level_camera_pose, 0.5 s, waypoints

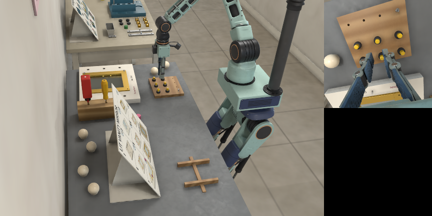R 30 1014 1683, 0 100 1, 22 1 -98, 24. Base. Camera 1109, 2 59 80, 100 -3 0
R507753671500600501522501402024 B500500500

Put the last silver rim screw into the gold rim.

R530755659500600500522500402024
